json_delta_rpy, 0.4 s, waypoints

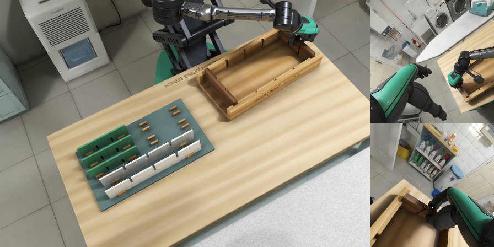R 538 118 67, -3 3 -100, -3 100 3, 9, tips 15 33 124, 24 57 126, 6 58 125, -10 43 56, -22 42 51. L 457 149 385, 0 0 -100, -100 0 0, 96, tips 15 12 123, 21 -106 124, 4 -106 125, -13 -107 122, -28 -104 102. Camera 1148 -562 1038, -48 18 -86, 50 86 -9

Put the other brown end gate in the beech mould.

{"right": {"position": {"x": 0.3, "y": 0.0, "z": -4.4}, "rotation": {"roll": 0.0, "pitch": -0.1, "yaw": 0.0}, "grip": 0.15, "thumb": {"thumb_x": -0.2, "thumb_y": -3.2, "thumb_z": 0.2}, "index": {"index_x": 0.4, "index_y": 2.9, "index_z": 0.0}, "middle": {"middle_x": 0.2, "middle_y": 2.7, "middle_z": -0.1}, "ring": {"ring_x": -0.1, "ring_y": 0.2, "ring_z": -0.4}, "little": {"little_x": 0.4, "little_y": 0.0, "little_z": 0.2}}, "left": {"position": {"x": -0.4, "y": -0.4, "z": 0.0}}}
